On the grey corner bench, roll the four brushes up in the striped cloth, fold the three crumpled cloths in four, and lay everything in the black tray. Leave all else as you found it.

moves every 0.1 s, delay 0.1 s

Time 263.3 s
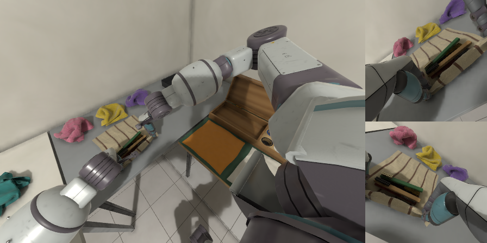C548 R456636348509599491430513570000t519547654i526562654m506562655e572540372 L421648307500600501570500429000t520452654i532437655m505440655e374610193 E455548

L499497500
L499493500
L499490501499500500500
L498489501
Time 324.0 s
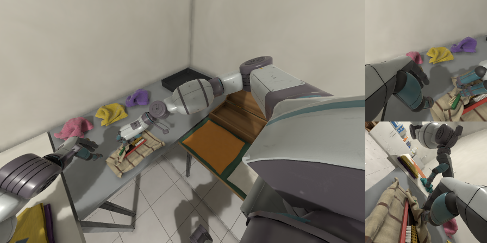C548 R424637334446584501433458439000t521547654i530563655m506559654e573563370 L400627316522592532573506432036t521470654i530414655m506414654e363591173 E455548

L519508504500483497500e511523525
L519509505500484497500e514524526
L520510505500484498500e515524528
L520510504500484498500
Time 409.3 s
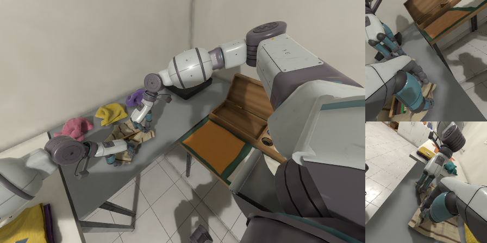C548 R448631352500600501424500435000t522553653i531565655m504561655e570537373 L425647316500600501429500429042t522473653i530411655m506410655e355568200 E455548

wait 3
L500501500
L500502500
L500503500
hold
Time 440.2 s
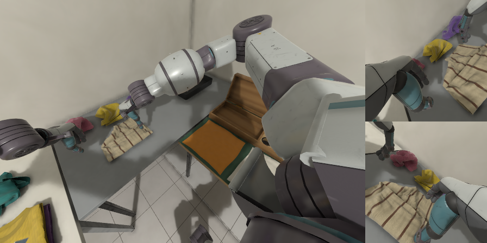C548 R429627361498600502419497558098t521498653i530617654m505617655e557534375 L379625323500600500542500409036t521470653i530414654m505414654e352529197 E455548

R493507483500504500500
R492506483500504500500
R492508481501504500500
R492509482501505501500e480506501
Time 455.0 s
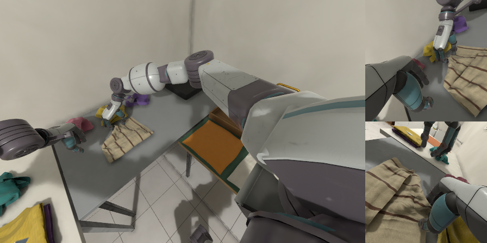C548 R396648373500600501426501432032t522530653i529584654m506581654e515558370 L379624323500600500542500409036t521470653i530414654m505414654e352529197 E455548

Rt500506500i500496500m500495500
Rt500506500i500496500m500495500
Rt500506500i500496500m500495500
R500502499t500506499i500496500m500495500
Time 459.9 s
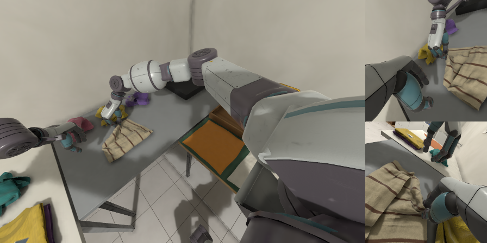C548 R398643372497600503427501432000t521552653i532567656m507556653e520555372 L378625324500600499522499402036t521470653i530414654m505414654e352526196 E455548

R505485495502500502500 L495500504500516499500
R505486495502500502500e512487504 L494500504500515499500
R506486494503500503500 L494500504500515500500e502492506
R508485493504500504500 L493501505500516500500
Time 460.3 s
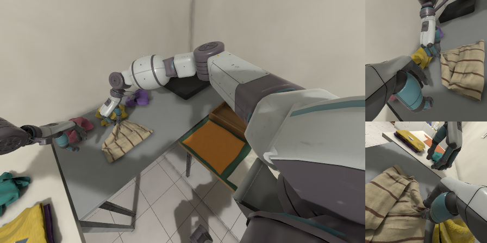C548 R400637370495600506427501432000t521552653i532567656m507556653e524551373 L376624325500600499502499400036t521470653i530414654m505414654e353524197 E455548

R509485492504500505500 L493500506500516500500
R510487490504500505500 L494502506500515500500
R510487491505500505500 L493502506500515500500
R511486491506500505500 L492502506500516500500
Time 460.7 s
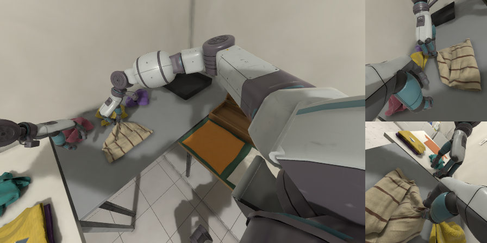C548 R403631366487598514427500432000t521552653i532567656m507556653e535545375 L372625328500600499476499403036t521470653i530414654m505414654e352528199 E455548

R511489489505499505500 L493502506500516500500
R512490489505499505500 L494502505500516500500e500521506
R512492489505500505500e519487501 L494502505500516500500e501519508
R512493489505500505500 L495503506500516500500e502518510
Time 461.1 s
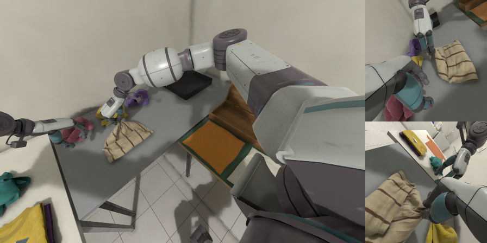C548 R408627363480596521427500432000t521552653i532567656m507556653e541542375 L370626330500600499457499410036t521470653i530414654m505414654e352536201 E455548

R512494489505500505500 L495503505500516500500e502517512
R513495489505500505500 L495503505500515500500e503515513
R513496488505500505500 L495504504500515500500e503514515
R512495488506500505500 L495503505500515500500
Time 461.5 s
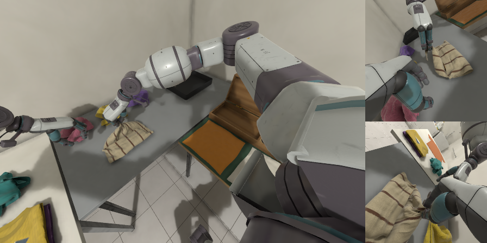C548 R413623358472591530427500432000t521552653i532567656m507556653e551536375 L368627333500600500435500424036t521470653i530414654m505414654e353544207 E455548

R512499489505500504500 L496505503499514500500
R510497491504500504500 L497502504500512500500
R508499493503500503500 L498502503500508501500
R506500495502500502500 L499502501499506501500
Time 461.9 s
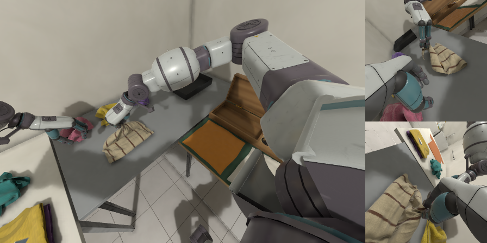C548 R417622354467588535427500432000t521552653i532567656m507556653e556535375 L366628334500600500423500436036t521470653i530414654m505414654e355548212 E455548

hold
R501500499
hold
hold
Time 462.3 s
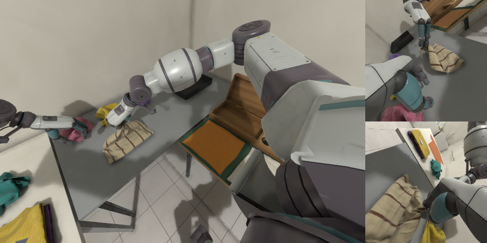C548 R418622353466587536427500432000t521552653i532567656m507556653e558536375 L366628334500600500421499439036t521470653i530414654m505414654e355548214 E455548

hold
hold
hold
hold
R503501497502500502500e503500499
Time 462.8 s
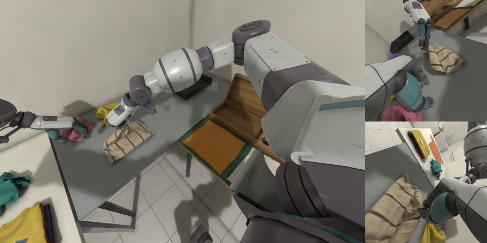C548 R418622353466587536427500432000t521552653i532567656m507556653e558536375 L366628334499600499421499439036t521470653i530414654m505414654e355548214 E455548

R507502493504500503500e509504499
R512504488506500505500e516513498
R515507484507500507500
R514507484508500508500
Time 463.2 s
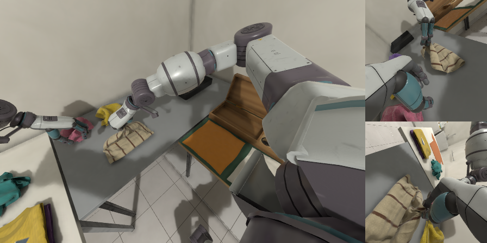C548 R421624351463584541427501432000t521552653i532567656m507556653e561539375 L366629334500600499421499439036t521470653i530414654m505414654e356549214 E455548

R514510485508500508500
R512511487507500507500
R511512488506500506500
R510513489505500505500
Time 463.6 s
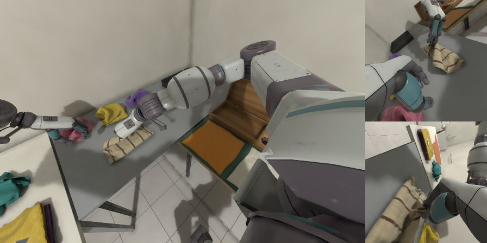C548 R426627344455574549427500432000t521552653i532567656m507556653e570551372 L366629334500600499421499439036t521470653i530414654m505414654e355549214 E455548

R510515489505500505500
R509516491504500504500
R507515493503500503500
R504512495503500503500
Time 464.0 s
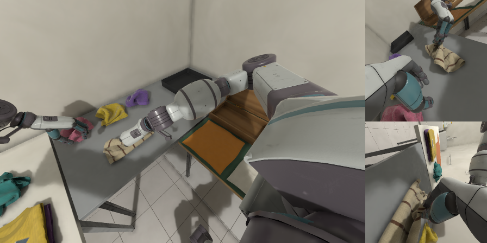C548 R430633340450567554426500432000t521552653i532567656m507556653e576561369 L366629334500600499421499439036t521470653i530414654m505414654e355549214 E455548

R503509496
R502505498501500501500
hold
hold
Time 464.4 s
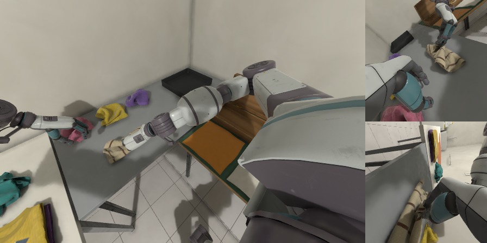C548 R431636339448564556426500432000t521552653i532567656m507556652e578566368 L366629334500600499421499439036t521470653i530414654m505414654e355549214 E455548

hold
L503501501500497499500
L507501503500494499500
L512501503501490500500
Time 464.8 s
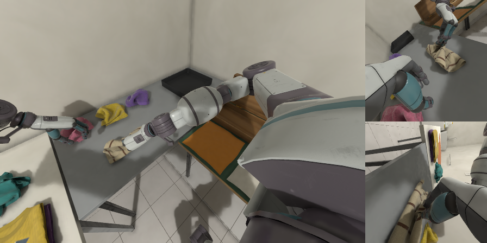C548 R431636339448564556426500432000t521552653i532567656m507556652e578566368 L367629334500600499422500438036t521470653i530414654m505414654e355549214 E455548

L515501504501487500500e497490491
L516501504501485500500
L516501505500486500500
L515501504500487500500
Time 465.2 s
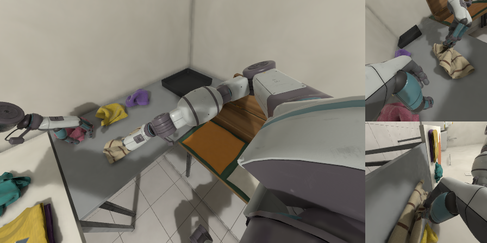C548 R431636339448564556426500432000t521552653i532567656m507556652e578566368 L372629336500600500434500425036t521470653i530414654m505414654e354545211 E455548

L512502503501489500500
L509500502501492500500
L506501501500494499500
L503500501
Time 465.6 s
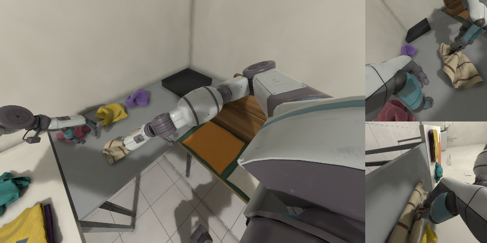C548 R431636339448564556426500432000t521552653i532567656m507556652e578566368 L378630338500600500448500414036t521470653i530414654m505414654e354541210 E455548

L501500501
hold
L500500500
Lt500498500m500502500
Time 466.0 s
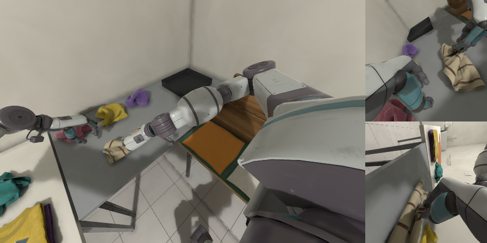C548 R431636339448564556426500432000t521552653i532567656m507556652e578566368 L379630338501600500450500414036t521470653i530414654m505414654e354541210 E455548

L500500500499499498500t500500501m501500500e500499501
L500500501498497495500t500494499i500503500m500502500e500502501
L500501503497495491500t500499500i500500501
L501501504496494488500t500499500i500502500m500502500
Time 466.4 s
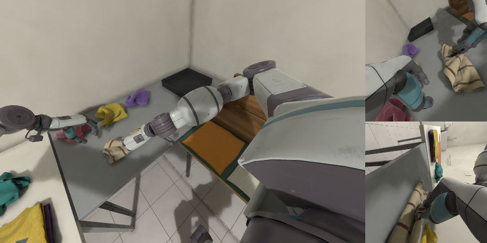C548 R431636338448564556426500432000t521552653i532567656m507556652e578566368 L379629338504600499451501413033t521468653i530415654m506415654e354540211 E455548

L501502503495494487500t500493499i500503499m500502499
L502503503495493486500t500500501i500502500m500501500e502513505
L502503503495493486500t500502500
L502504503495493487500
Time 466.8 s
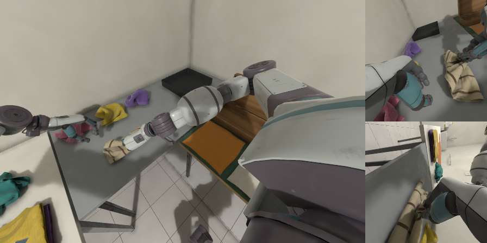C548 R431636338448564556426500432000t521552653i532567656m507556652e578566368 L380630339523597493460503408026t521464653i529417654m506417654e355546212 E455548

L502505503495493487500
L503505502496493487500
L503505502496494487500
L503505502495494487500
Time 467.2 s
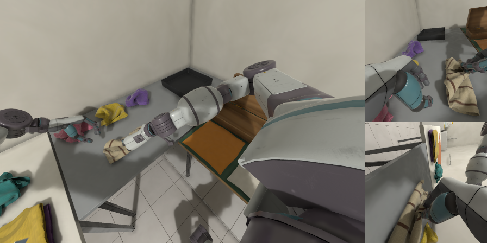C548 R431636338448564556426500432000t521552653i532567656m507556652e578566368 L382631340544589490471503404030t521468653i529417655m506417654e356555214 E455548

L504505503495493487500e504512504
L505506503496493487500
L505506502497493487500e503521498
L505509500497493486500e504531493
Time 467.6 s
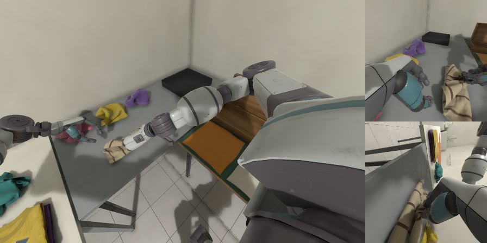C548 R431636339448564556426500432000t521552653i532567656m507556652e578566368 L384633341560580489480501402030t521468653i529417655m506417654e357560215 E455548

L505508500498492486500e505534489
L506507500500492487500e506534488
L509510499500492487500e507535487
L509510499499492486500e508534488
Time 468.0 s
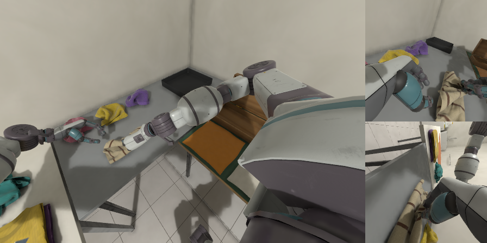C548 R431636339448564556426500432000t521552653i532567656m507556652e578566368 L388636342576564495492501400030t521468653i529417655m506417654e360576211 E455548

L509509500499493488500e508529489
L507508500500494490500e508525490
L506507499500495492500e507521492
L504505499500497494500e506516494
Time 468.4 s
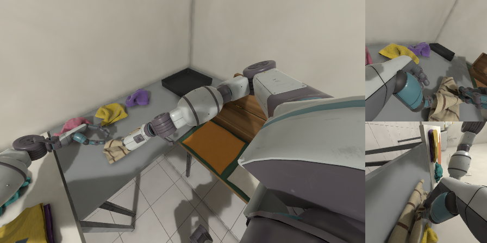C548 R431636338448564556426500432000t521552653i532567656m507556652e578566368 L391638342585552502501501400030t521468653i529417655m506417654e363585207 E455548

Le503509497
L501501500500499499500
R500500500
hold
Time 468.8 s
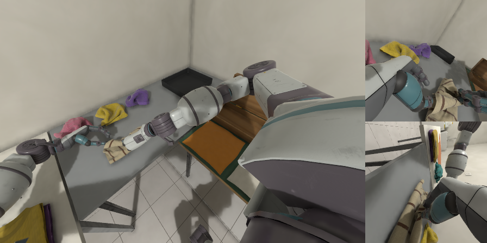C548 R431636338448564556426500432000t521552653i532567656m507556652e578566368 L393640342588547505505500400030t521468653i529417655m506417654e364589205 E455548

hold
L503500500
L506500500
L509501500
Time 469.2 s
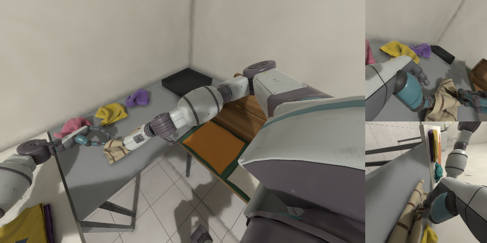C548 R431636338448564556426500432000t521552653i532567656m507556652e578566368 L394639342588547505505500400030t521468653i529417655m506417654e364589205 E455548

L511501501
L512501501
L513501500
L512502500
